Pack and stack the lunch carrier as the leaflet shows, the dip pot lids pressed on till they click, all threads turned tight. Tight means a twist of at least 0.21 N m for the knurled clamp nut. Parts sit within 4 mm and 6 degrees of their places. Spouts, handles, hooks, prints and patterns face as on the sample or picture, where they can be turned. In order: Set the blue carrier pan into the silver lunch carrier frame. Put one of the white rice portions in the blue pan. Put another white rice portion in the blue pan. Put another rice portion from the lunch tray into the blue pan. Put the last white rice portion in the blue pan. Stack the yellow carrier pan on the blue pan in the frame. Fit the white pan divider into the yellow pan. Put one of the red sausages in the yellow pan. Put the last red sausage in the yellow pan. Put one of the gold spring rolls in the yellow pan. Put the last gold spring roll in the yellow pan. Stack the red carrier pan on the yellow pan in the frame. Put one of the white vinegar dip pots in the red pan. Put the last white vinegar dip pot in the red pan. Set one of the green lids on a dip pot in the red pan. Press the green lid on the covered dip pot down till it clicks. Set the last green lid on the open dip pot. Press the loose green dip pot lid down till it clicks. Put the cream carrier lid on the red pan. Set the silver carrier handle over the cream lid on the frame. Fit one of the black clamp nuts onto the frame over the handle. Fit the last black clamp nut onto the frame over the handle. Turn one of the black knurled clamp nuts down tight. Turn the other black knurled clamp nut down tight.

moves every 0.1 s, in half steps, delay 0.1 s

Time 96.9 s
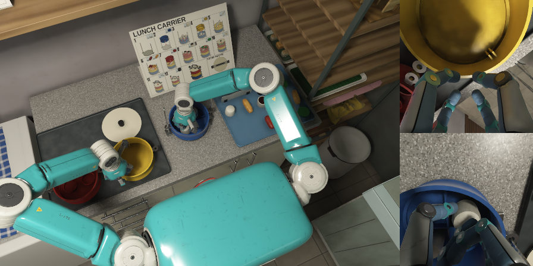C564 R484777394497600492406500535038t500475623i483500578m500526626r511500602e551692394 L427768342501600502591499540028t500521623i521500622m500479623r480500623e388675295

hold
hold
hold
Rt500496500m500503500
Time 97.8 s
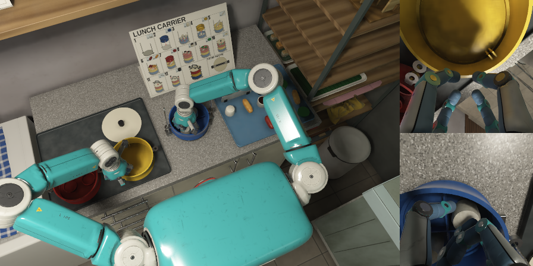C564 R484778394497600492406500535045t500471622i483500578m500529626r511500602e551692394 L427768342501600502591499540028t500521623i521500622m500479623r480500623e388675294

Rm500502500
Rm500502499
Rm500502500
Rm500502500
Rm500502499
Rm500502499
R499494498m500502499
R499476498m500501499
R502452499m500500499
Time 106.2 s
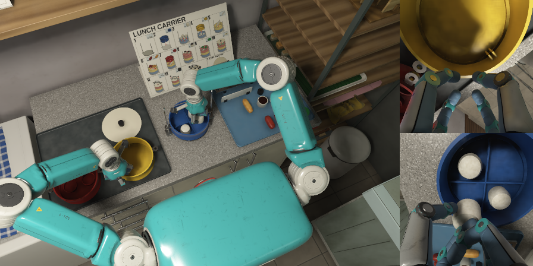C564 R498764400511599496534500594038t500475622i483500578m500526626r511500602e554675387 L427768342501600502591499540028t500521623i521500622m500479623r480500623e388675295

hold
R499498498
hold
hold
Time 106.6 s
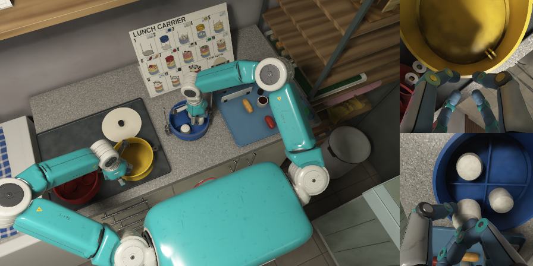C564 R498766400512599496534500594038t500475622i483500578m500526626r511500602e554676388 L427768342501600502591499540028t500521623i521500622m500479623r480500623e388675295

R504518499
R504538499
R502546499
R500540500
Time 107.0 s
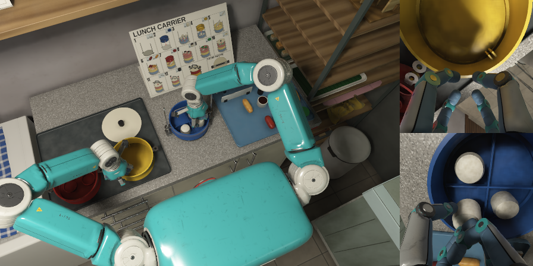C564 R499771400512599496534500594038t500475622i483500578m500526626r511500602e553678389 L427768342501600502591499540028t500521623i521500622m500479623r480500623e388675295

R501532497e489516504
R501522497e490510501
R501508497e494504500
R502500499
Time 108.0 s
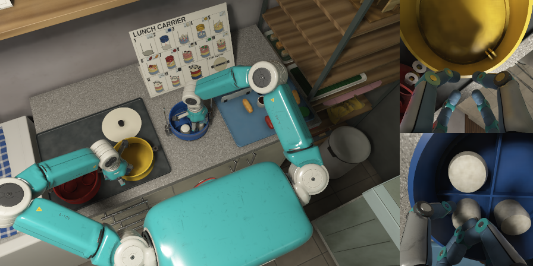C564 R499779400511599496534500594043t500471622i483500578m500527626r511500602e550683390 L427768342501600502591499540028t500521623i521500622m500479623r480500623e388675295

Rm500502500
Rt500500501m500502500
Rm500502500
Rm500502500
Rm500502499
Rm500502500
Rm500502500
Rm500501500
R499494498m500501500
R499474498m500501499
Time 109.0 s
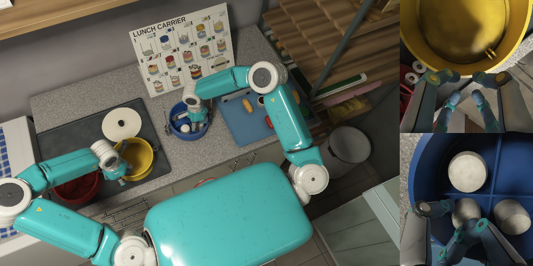C564 R499779400511599496534500594050t500469623i483500578m500532625r511500602e550682390 L427768342501600502591499540028t500521623i521500622m500479623r480500623e388675295

R502448499
R501418497m500500499
R501398497m500499499
R499392498e524448476
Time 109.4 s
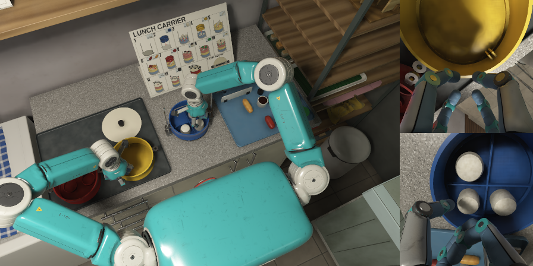C564 R499766400511599496534500594050t500469623i483500578m500533624r511500602e553677388 L427768342501600502591499540028t500521623i521500622m500479623r480500623e388675295

R499392498e519450473
R501390497e519456475
R508396500e525462480
R540422502501502502500e550466487
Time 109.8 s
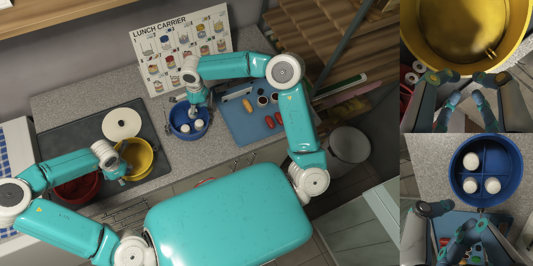C564 R499742400511599496534500594049t500469623i483500578m500532623r511500602e558666383 L427768342501600502591499540028t500521623i521500622m500479623r480500623e388675295

R575452504499502504500e582470493
R599480507500502506500e602478498
R605494509500502506500e608486496
R607498507502504506500
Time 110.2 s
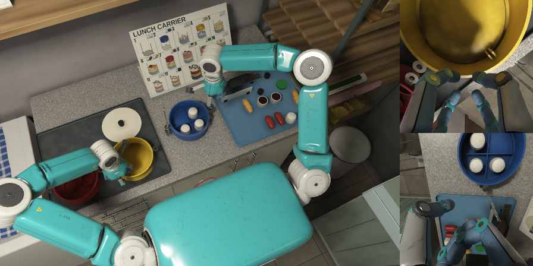C564 R516734402507600496536501593049t500469623i483500578m500532623r511500602e575660381 L427768342501600502591499540028t500521623i521500622m500479623r480500623e388675295

R607498507502504506500
R607498509500502506500
R609500508500502506500
R607500507500502506500e612538478
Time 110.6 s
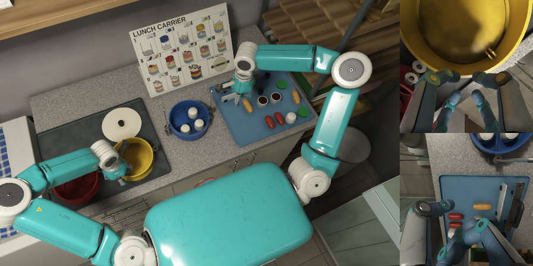C564 R539734404502600497537502593049t500469623i483500578m500532623r511500602e600661378 L427768342501600502591499540028t500521623i521500622m500479623r480500623e388675295

R607500507500504506500
R607506509502504506500
R607512509501502504500e596562464
R603518508499502504500
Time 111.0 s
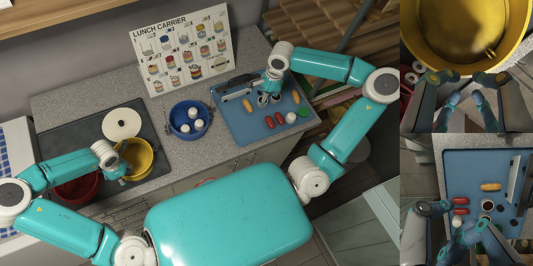C564 R562735406497600498539503592049t500469623i483500578m500532623r511500602e624670372 L427768342501600502591499540028t500521623i521500622m500479623r480500623e388675295

R601526508500504506500
R596540506502502506500
R590552506501502504500
R577566505501502504500
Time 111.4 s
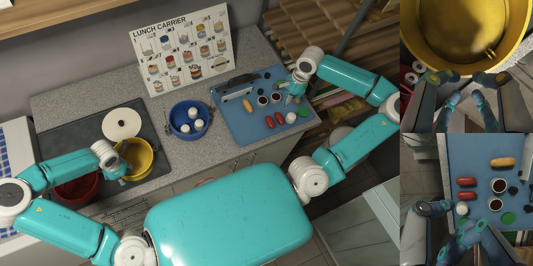C564 R584743408492600498541505591049t500469623i483500578m500532623r511500602e641684362 L427768342501600502591499540028t500521623i521500622m500479623r480500623e388675295

R564580505
R545590503501502502500
R528592502
R513572500
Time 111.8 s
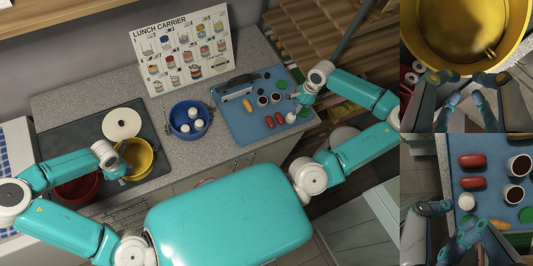C564 R596761410490599498542506590049t500469623i483500578m500532623r511500602e647692356 L427768342501600502591499540028t500521623i521500622m500479623r480500623e388675295

R504548499
R499526498
R499510498
hold
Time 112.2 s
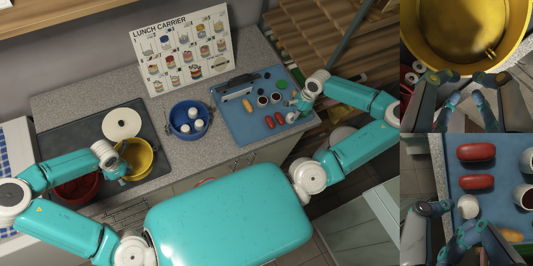C564 R597771410490599498542506590049t500469623i483500578m500532623r511500602e646692358 L427768342501600502591499540028t500521623i521500622m500479623r480500623e388675295

hold
hold
R499508504
R500520506
R499528504
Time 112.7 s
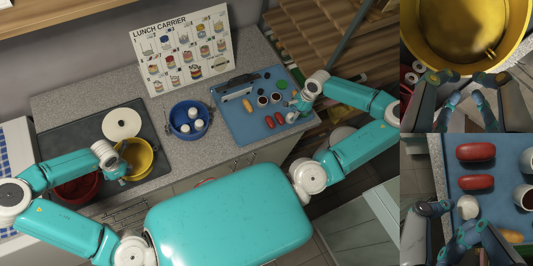C564 R597772410490599499542506590049t500469623i483500578m500532623r511500602e646692359 L427768342501600502591499540028t500521623i521500622m500479623r480500623e388675295

R501530502e494506514
R502526499e499508509
R502518499
R500508500
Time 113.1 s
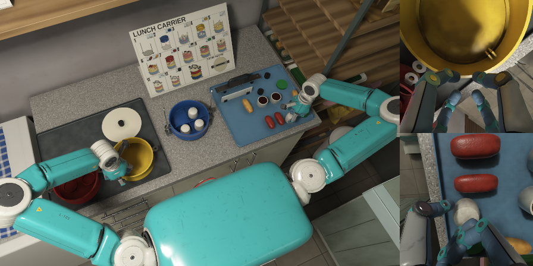C564 R597779411490599498542506590049t500469623i483500578m500532623r511500602e645693362 L427768342501600502591499540028t500521623i521500622m500479623r480500623e388675295

hold
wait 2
Rt500505500m500498501
hold
Rm500498501
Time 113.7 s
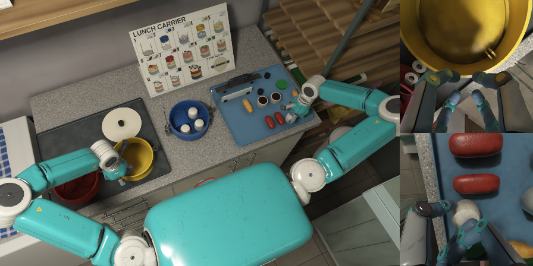C564 R597780411489599498542506590048t500470623i483500578m500532624r511500602e644693362 L427768342501600502591499540028t500521623i521500622m500479623r480500623e388675295

Rt500501500m500498501
Rm500498501
Rm500498501
Rm500498501
Rm500497501
Rm500497500
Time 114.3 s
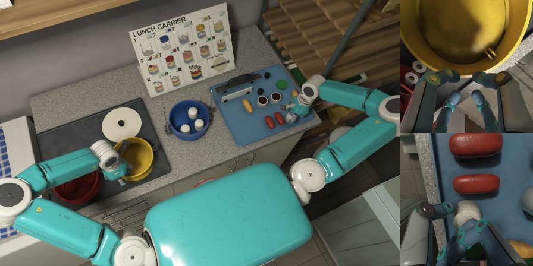C564 R597780411489599498542506590041t500473623i483500578m500528626r511500602e644693362 L427768342501600502591499540028t500521623i521500622m500479623r480500623e388675295

Rm500496500
Rm500495499
Rt500501499m500494499
R499494498t500502499
R499474498
R499448498t500504499
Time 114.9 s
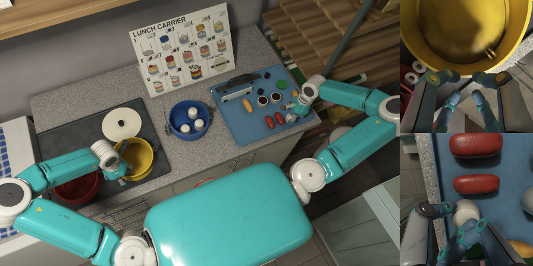C564 R597780411489599498542506590039t500473623i483500578m500524626r511500602e644693362 L427768342501600502591499540028t500521623i521500622m500479623r480500623e388675295

R497422499
R494402500t500505498
R487394498t500505498
R480394498
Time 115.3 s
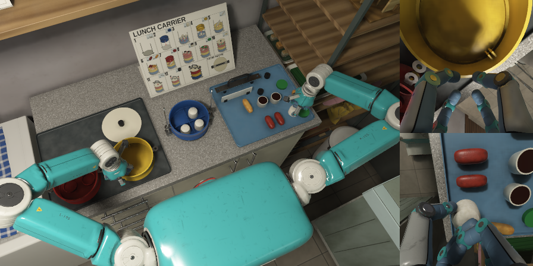C564 R596762411489599499542506590038t500474623i483500578m500525626r511500602e647692357 L427768342501600502591499540028t500521623i521500622m500479623r480500623e388675295

R468400499
R458404500
R443410499
R430418499
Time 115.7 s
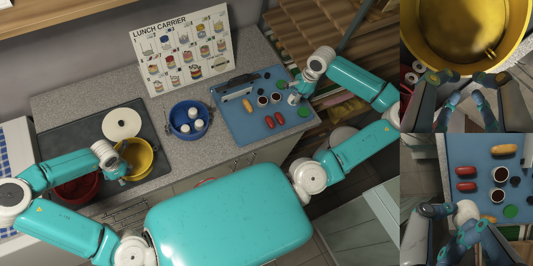C564 R588740411490599499542506590037t500475622i483500578m500525626r511500602e645689358 L427768342501600502591499540028t500521623i521500622m500479623r480500623e388675295

R420432498e454458541
R413444498e448454541
R405456498e440456544
R401468497e435460545
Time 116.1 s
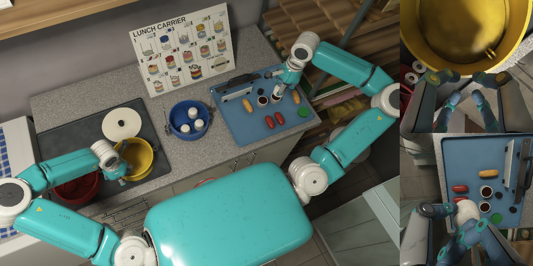C564 R570727410490599499542506590037t500475622i483500578m500525626r511500602e636681367 L427768342501600502591499540028t500521623i521500622m500479623r480500623e388675295

R398478496e428464545
R396486497e425468542
R396492497e420472539
R394494497e415476537
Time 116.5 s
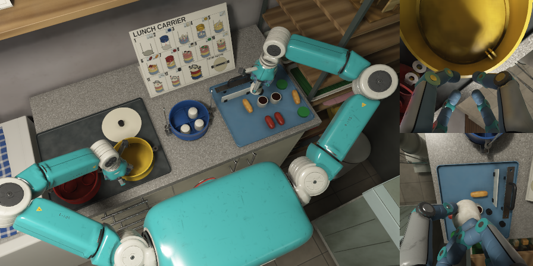C564 R547723410490600498542506590037t500475622i483500578m500525626r511500602e620673377 L427768342501600502591499540028t500521623i521500622m500479623r480500623e388675295

R394496497e411480532
R396498497e410486528
R396500497e409490524
R396506497e405494519
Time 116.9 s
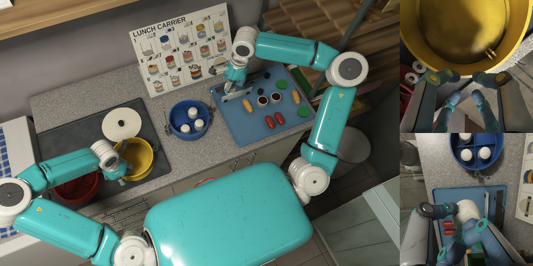C564 R524723409490599498542506590037t500475622i483500578m500525626r511500602e600668384 L427768342501600502591499540028t500521623i521500622m500479623r480500623e388675295

R398512496
R401518497
R403528497
R407540497
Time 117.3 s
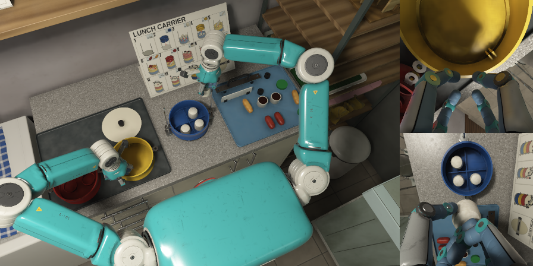C564 R501727409490599498542506590037t500475622i483500578m500525626r511500602e579669388 L427768342501600502591499540028t500521623i521500622m500479623r480500623e388675295

R415554497e416530505
R426568498e424536505
R441580497e439544506
R456590499e452548508
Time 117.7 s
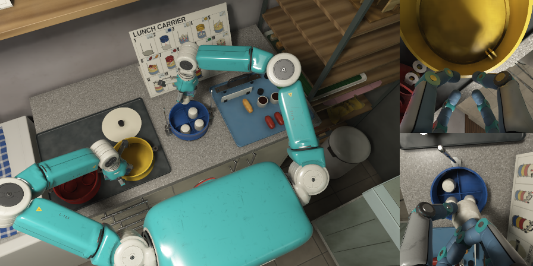C564 R483741408490599498542506590037t500475622i483500578m500525626r511500602e560675390 L427768342501600502591499540028t500521623i521500622m500479623r480500623e388675295

R472594498
R485590498
R495572497
R499546498
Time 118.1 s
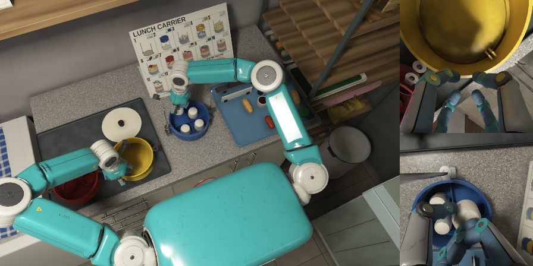C564 R478761408490599498542506590037t500475622i483500578m500525626r511500602e552687392 L427768342501600502591499540028t500521623i521500622m500479623r480500623e388675295

R501522497
R502508499
R502500499
hold
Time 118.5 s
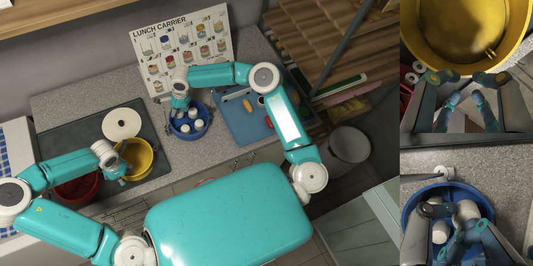C564 R478766408490599498542506590037t500475622i483500578m500525626r511500602e551690393 L427768342501600502591499540028t500521623i521500622m500479623r480500623e388675295

hold
R502516499 L497508505500502500500
R504536499 L493520511500504500500
R504544499e492518502 L494530508
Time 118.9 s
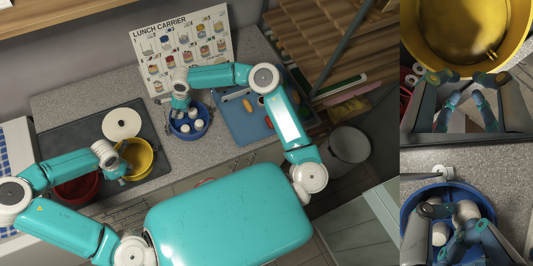C564 R478769408489599498542506590037t500475622i483500578m500525626r511500602e551691393 L426769343501600502592499539028t500521623i521500622m500479623r480500623e388675295

R502538499 L497534503
R499530498 L499528498500500500500
R501522497 L501518497e495518510
L501508497
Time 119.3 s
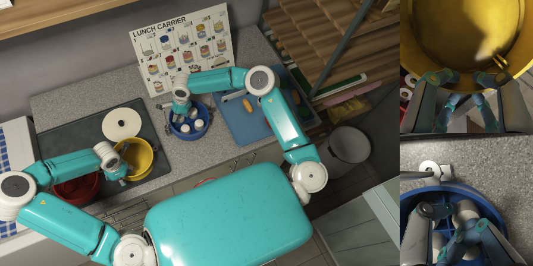C564 R478778408490599498542506590037t500475622i483500578m500525626r511500602e549696394 L425776344501600502592499539028t500521623i521500622m500479623r480500623e387678300

R501500497
hold
hold
Rt500496500m500504500
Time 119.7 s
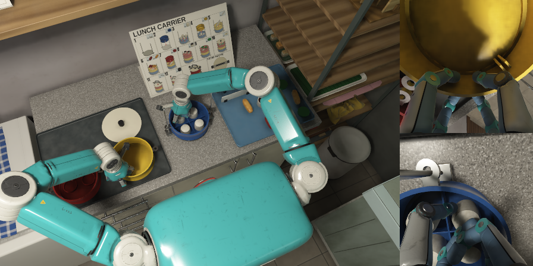C564 R478779408490599498542506590037t500475622i483500578m500525626r511500602e549696394 L425777344501600502592499539028t500521623i521500622m500479623r480500623e387680300

Rt500495500m500503500
Rt500495500m500503500
Rm500502500
Rm500502500
Rm500502500
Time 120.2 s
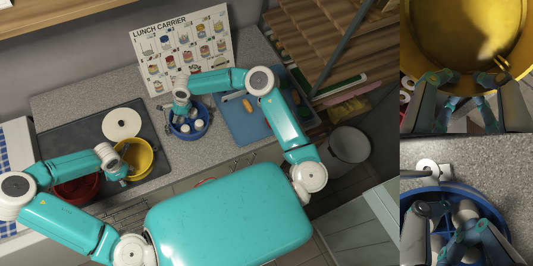C564 R478779408490599498542506590047t500469622i483500578m500529626r511500602e549696394 L425777344501600502592499539028t500521623i521500622m500479623r480500623e387680300

Rt500500501m500502500
Rm500502500
Rm500502500
Rm500502500
Rm500502500
Rm500502500
R499494498m500502500 Lt500497500i497500500m500504500r504500500
R499474498m500502500 Lt500496500r505500500
R499448498m500502500 Lt500496500i496500500m500505500r505500500
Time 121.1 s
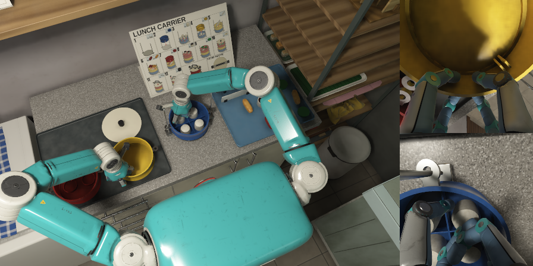C564 R478778408490599498542506590051t500469623i483500578m500533626r511500602e549696394 L425777344501600502592499539025t500519623i520500623m500481623r481500623e387680300

R504420499m500502500 Lt500496500i496500501m500505500r505500500
R507402502m500502499 Lt500496500m500505500r505500500
R512394505e519446488 Lt500496500i496500500m500505500r505500500
R519396507501500497500e521446485 Lt500496500i494500500m500505500r505500500
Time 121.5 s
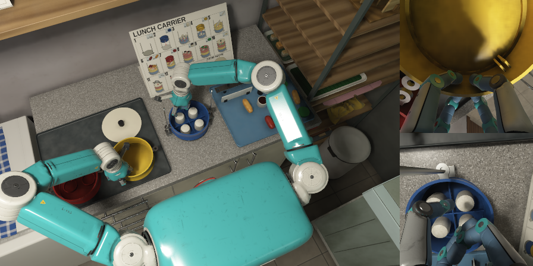C564 R479760409489599498542506590053t500469623i483500578m500535626r511500602e552689393 L425777344501600502592499539014t500514623i516500623m500486623r487500623e387680300

R529398512m500499499e527452487 Lt500496500i494500500m500505500r506500500
R539404517499498498500e535458491 Lt500495500i495500500m500505500r506500500
R553416523499498498500m500498499 Lt500501500i498500500m500506500r501500500
R566426530501498496500m500498499 Lt500493496i488500494m500511494r512500493
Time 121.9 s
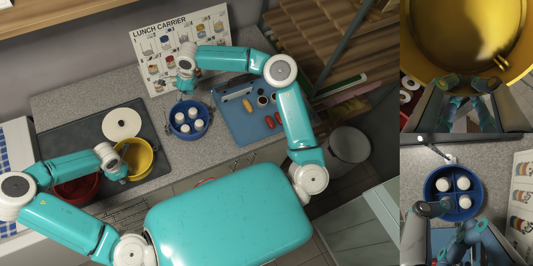C564 R486739412491600498541505591052t500469623i483500578m500535625r511500602e559678390 L425777344501600502592499539007t500511624i512500624m500490624r490500625e387680300

R580448536 Lt500479485i470500477m500529476r530500475
R588464540501498496500m500498499 L500494500t500474480i464500468m500534467r536500467
R593484542502498493500e561494502 L502472499t500477482i467500470m500532469r534500469
R593500542502498493500e559500503 L502444499
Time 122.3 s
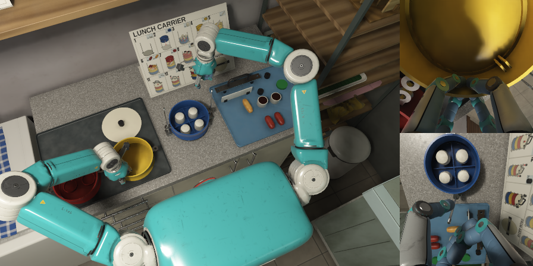C564 R504729421494600499540503591050t500469623i483500578m500532624r511500602e572673391 L425776344501600501592499539002t500508622i509500623m500493622r493500622e387680300

R590516541500498494500e558510505 L502414499t500478484
R588534540501498496500e555518508 L504392501t500477482i466500468m500534467r535500467
R576554537501498496500e549524510 L508386504t500474478i463500462m500536461r538500461
R564570530501498496500e540532513 L511388507t500471475i461500457m500539456r540500455
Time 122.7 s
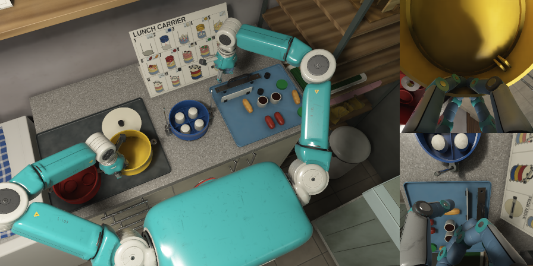C564 R523735430498600500539501592050t500469623i483500578m500532623r511500602e585675392 L426757344501600501592499539002t500508621i509500622m500493622r493500622e387674292

R548584521e528534514 L517390514t500471473i460500453m500540452r541500452
R536594514501500497500 L527392519
R522594510 L537398526t500471474
R512592505 L546406534
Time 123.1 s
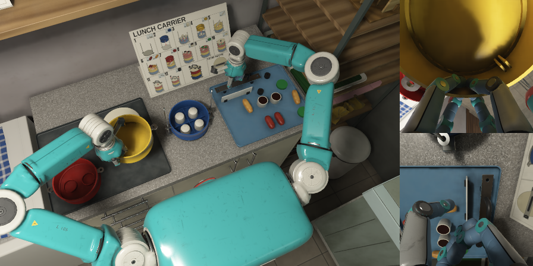C564 R532754435500600500538500592050t500469623i483500578m500532623r511500602e591682395 L430734348501600501592499539001t500508621i509500622m500493622r493500622e391666287

R504572501 L559418542e550460541
R501546497 L570434551502498499500e560462553
R501522497 L579454557e564470564
R501508497 L584472562503498501500e569480573
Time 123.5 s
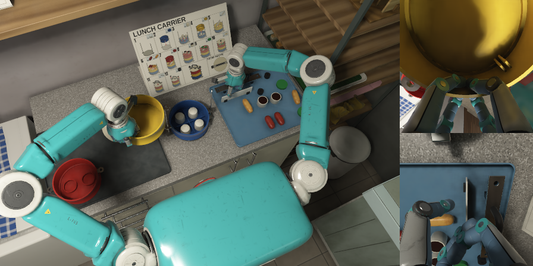C564 R533769436500600500538500592050t500469623i483500578m500532623r511500602e591690398 L444718358501600501592499540001t500508621i509500622m500493622r493500622e402658296

L587488563e573490574
L587494565502498499500e575498573
L587496565e578504570
R499496498 L589498563502498499500e581510567
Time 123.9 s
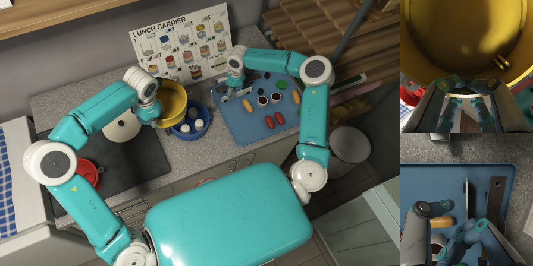C564 R533769436500600500538500592050t500469623i483500578m500532623r511500602e591691398 L463716373500600501591499541001t500508621i509500622m500493622r493500622e418655312

L586504561e582518562
L579516557e576524556
L551550536
L519580515
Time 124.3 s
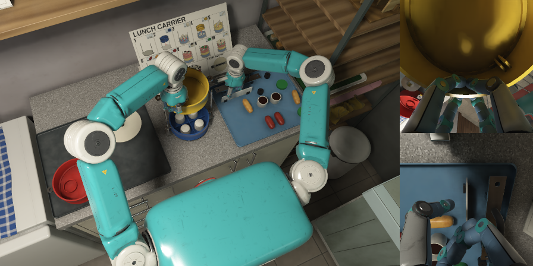C564 R533769436500600500538500592050t500469623i483500578m500532623r511500602e591691398 L481720386500600500591499541001t500508621i509500622m500493622r493500622e436659326

L500576500
L497552497
L501528497t500472475
L501510497
